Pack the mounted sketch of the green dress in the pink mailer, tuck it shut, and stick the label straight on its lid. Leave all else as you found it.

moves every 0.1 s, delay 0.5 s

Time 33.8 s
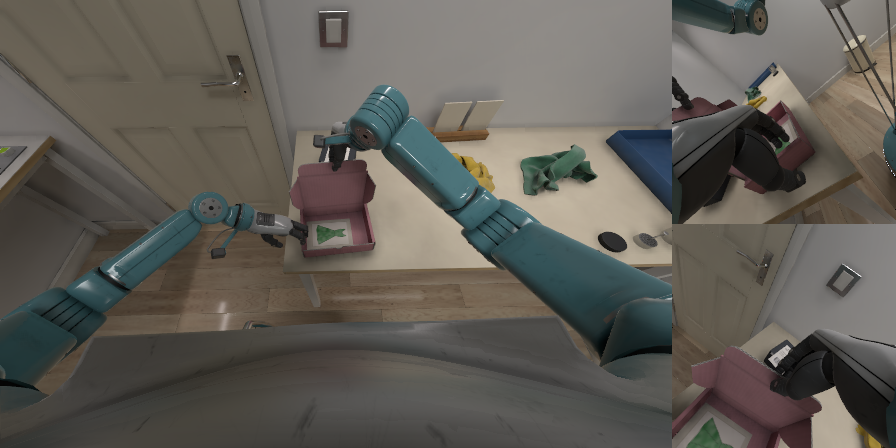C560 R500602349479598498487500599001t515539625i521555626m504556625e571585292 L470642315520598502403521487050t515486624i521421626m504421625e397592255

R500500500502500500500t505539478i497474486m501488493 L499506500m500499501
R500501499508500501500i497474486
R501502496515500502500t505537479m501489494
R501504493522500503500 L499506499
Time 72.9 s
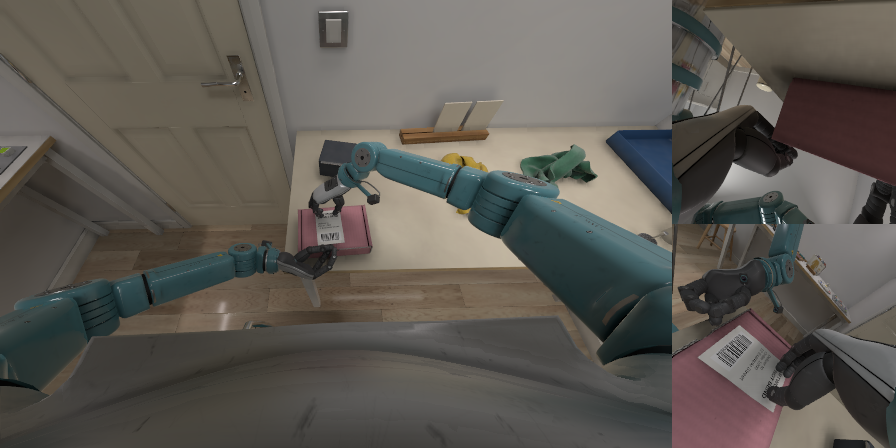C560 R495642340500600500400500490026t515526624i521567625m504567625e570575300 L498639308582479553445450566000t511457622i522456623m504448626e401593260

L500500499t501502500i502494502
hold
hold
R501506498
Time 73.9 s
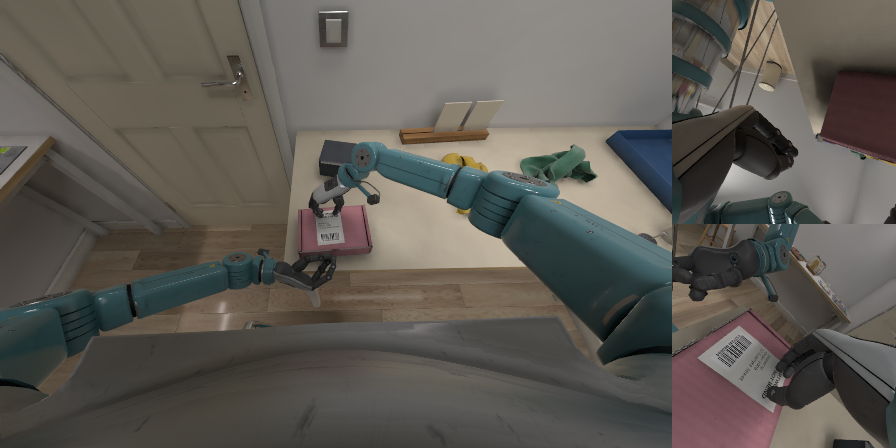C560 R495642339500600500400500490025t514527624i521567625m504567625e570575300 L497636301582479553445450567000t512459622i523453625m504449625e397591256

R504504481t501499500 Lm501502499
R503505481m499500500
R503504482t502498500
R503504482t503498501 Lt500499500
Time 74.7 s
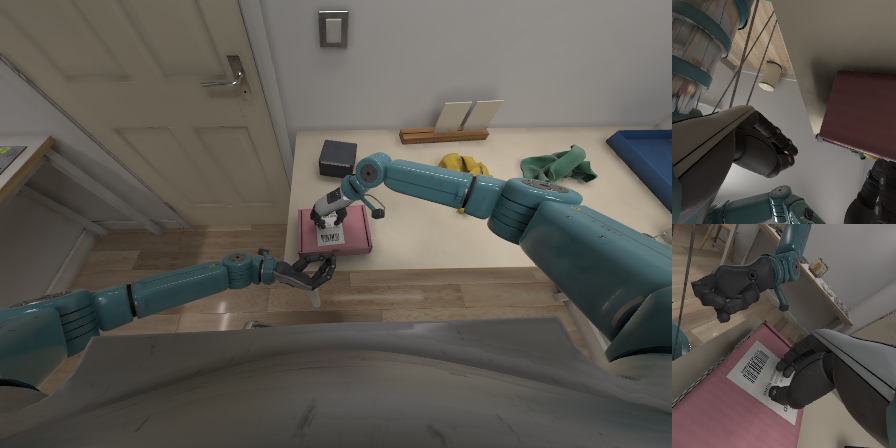C560 R497642329500600501400500490024t513528624i521567625m504567625e580576297 L497636301582479553445450567000t513458622i523450625m504450625e397591256

R502505490i501500500
R502505494t502499500
Ri501501500
hold
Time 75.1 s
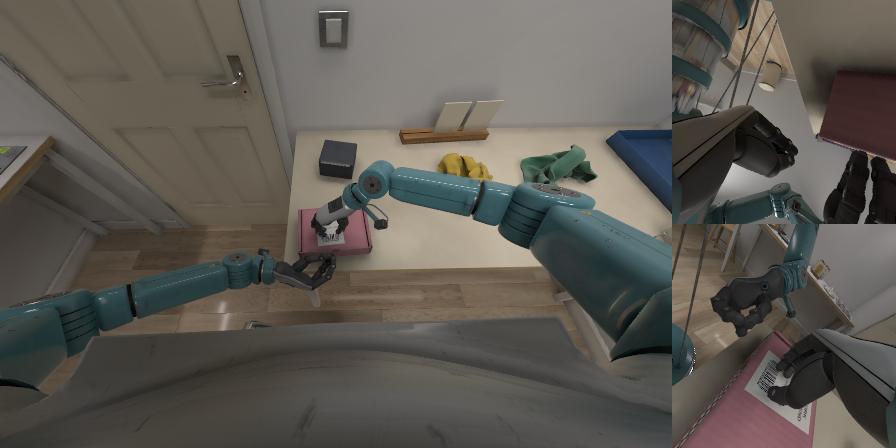C560 R498642322500600501400500490025t514527624i521567626m504567625e583577295 L497636301582479553445450567000t513458623i523451625m504450626e397591256

Rt501499500
R501504498t500499501
R501499498t500493501i500508500m501506500 L495495500500500502500t500501500i501496501m500499500
R501490498t500486500i500515500m501513500 L488487499500500505500t500512502i502483504m499490501
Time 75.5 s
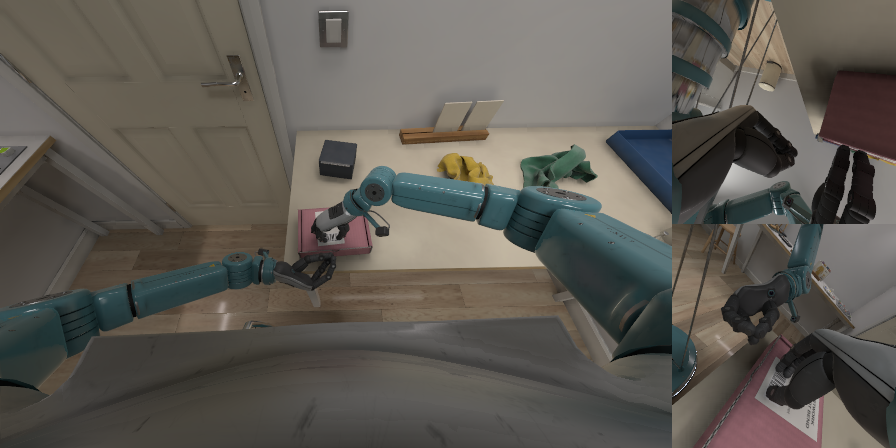C560 R498642319500600501400500490025t516527624i521566626m504567625e585577295 L497636301582479553445450567000t512459623i522453625m504450625e397591256

R506480501t500484500m500512500 L482481498499500507500t500524501i502472503m499478501
R516475503t500492499i500506500m500507500 L480479498499500507500t501525500i502471501m500476500e475470505
R528475505t499499500 L480480498499500507500i500480499m500485499
R537476508 L481480499499500508500t501508500i498490498m500490499
R541477509 L481479499500500508500
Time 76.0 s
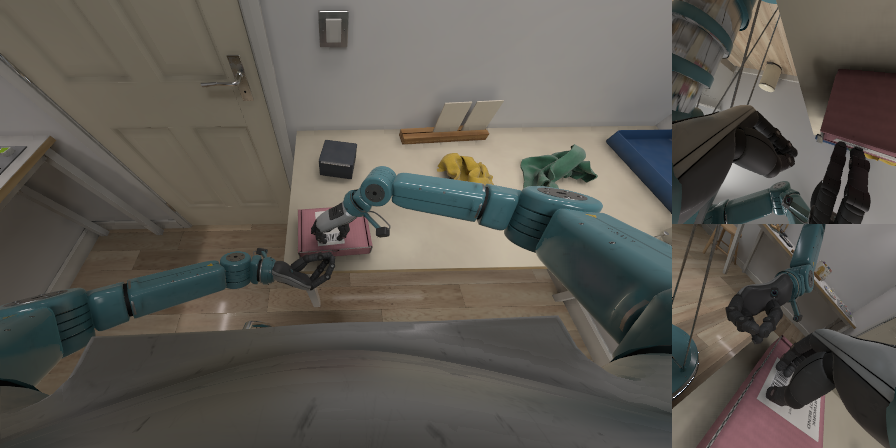C560 R498641318500600500400500490038t516521625i521574626m504573625e585577295 L495634301583482553446448566000t512462623i523450625m504447626e393588256

R542477509t500501500 L481479498500500508500t501500501
R542478509 L481480498499500507500i499500499
R542478509 L481480499499500507500
R542478509e525481488 L481479499499501508500t501500500
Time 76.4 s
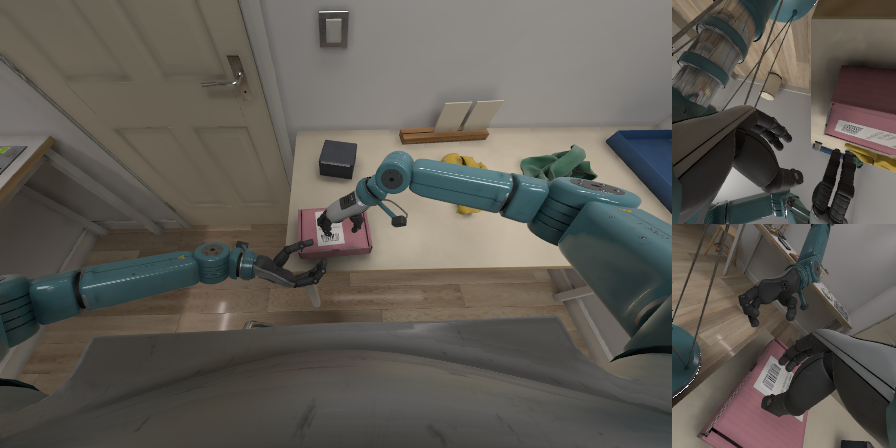C560 R509630321500600500400500490051t515513625i521580626m504580625e595571294 L487626300584492553452443567048t513486624i523421627m504424625e383575258

R542478509 L480479498499501508500t501500500
R533483507 L485484499500500506500
R516491503 L493493499
hold
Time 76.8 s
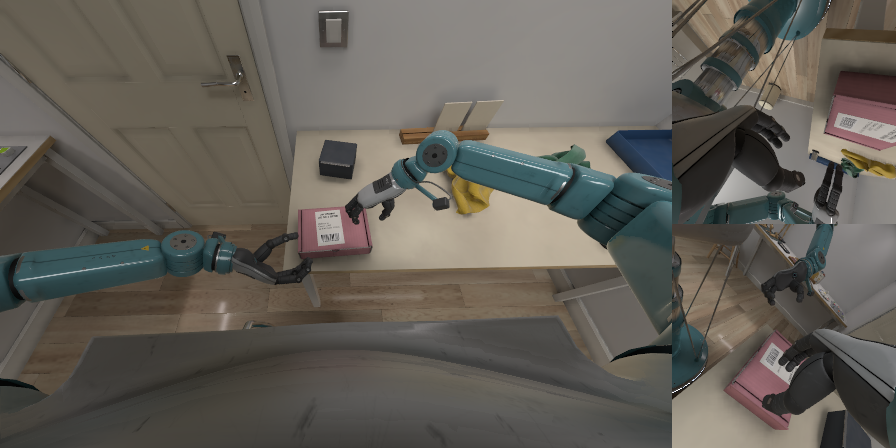C560 R527621325500600500400500490050t515514625i521580626m504580625e608564288 L478617299584502554459439568050t514486625i522421625m504421625e376562257

hold
hold
hold
hold
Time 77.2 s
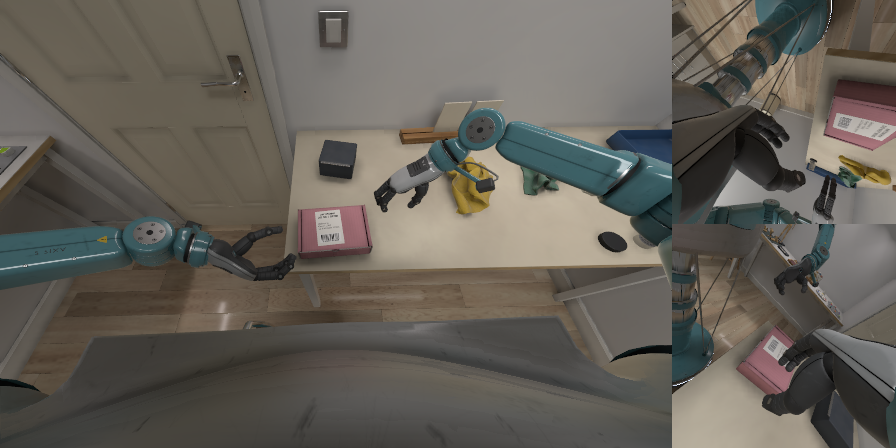C560 R540613327500600500400500490050t515514625i521580626m504580625e615559284 L472611299584510553464436568051t515486625i521421625m504421625e372552255

hold
hold
hold
hold
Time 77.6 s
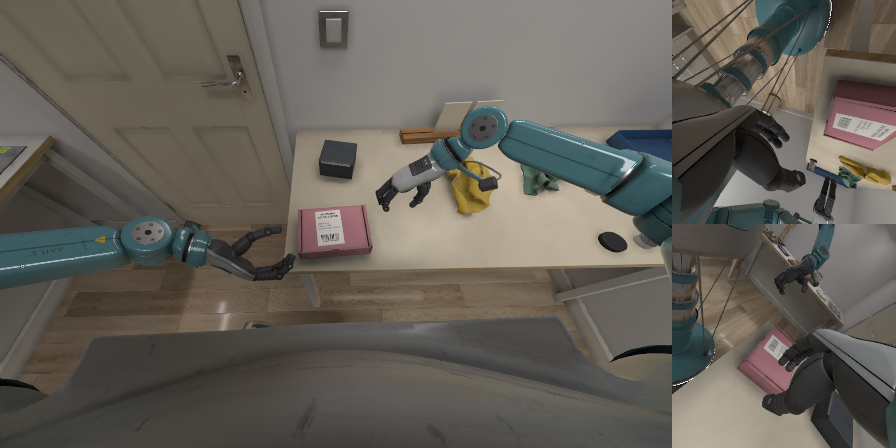C560 R540613327500600500400500490050t515514625i521580626m504580625e615558284 L472611299584510553464436568051t515486625i521421625m504421625e372553255

hold
hold
hold
hold
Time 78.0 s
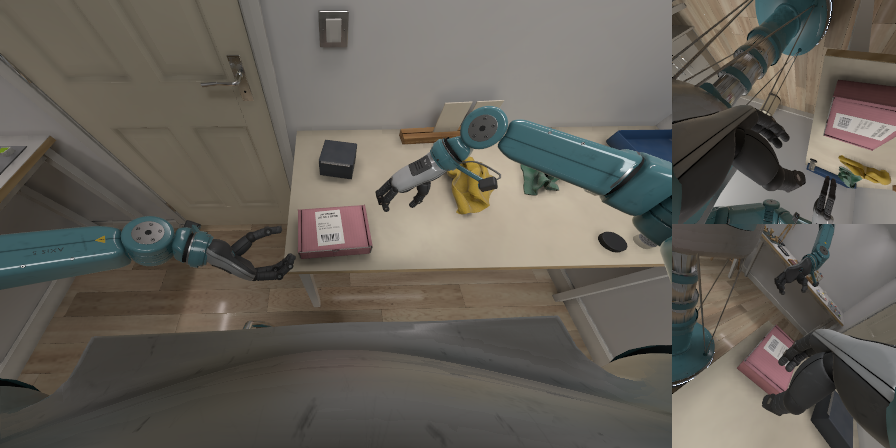C560 R540614327500600500400500490050t515514625i521580626m504580625e615558284 L472611299584510553464436568051t515486625i521421625m504421625e372553255

hold
hold
hold
hold
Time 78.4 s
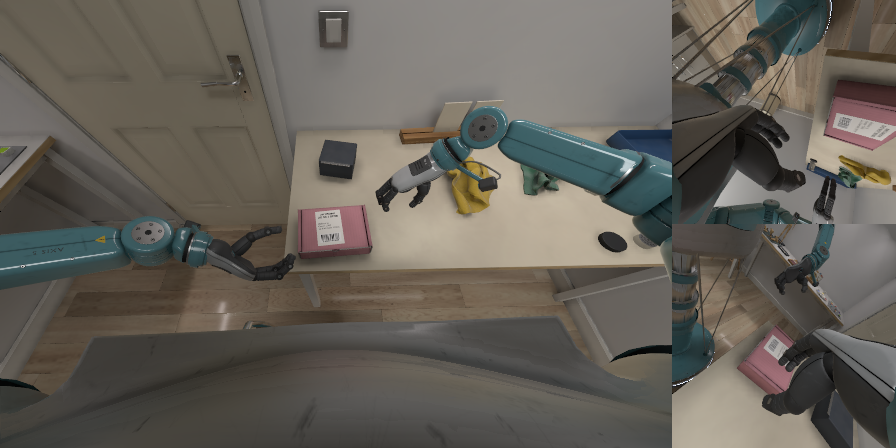C560 R540614327500600500400500490050t515514625i521580626m504580625e615558284 L472611299584510553464436568051t515486625i521421625m504421625e372553255

done
